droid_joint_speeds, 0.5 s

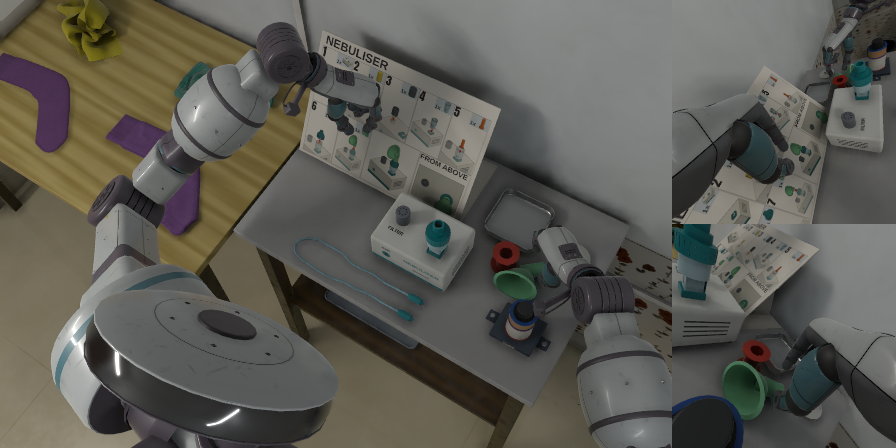R joints 75 39 -69 96 69 -38 -5, 744 -5 837, 8 24 -97, 58 78 24, 24, tips 21 27 153, 22 89 155, 9 54 93. L joints 40 51 4 112 70 -87 -14, 636 410 1007, 0 -1 -100, -82 57 0, 5, tips 21 -40 153, 24 -76 155, 9 -54 93. Torso joints 479. Base. Camera 102 -289 2220, 26 41 -88, 74 -66 -9

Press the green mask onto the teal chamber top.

[-0.01, -0.02, -0.05, -0.06, 0.01, 0.07, -0.04, 0.80, 0.000, 0.000, 0.000, 0.000, 0.000, 0.000, 0.000, 0.000, 0.000, 0.00, 0.00, 0.00, 0.00, 0.00, 0.00, 0.00, 0.96, 0.000, 0.000, 0.000, 0.000, 0.000, 0.000, 0.000, 0.000, 0.000, -0.002, 0.000, 0.000, 0.000]
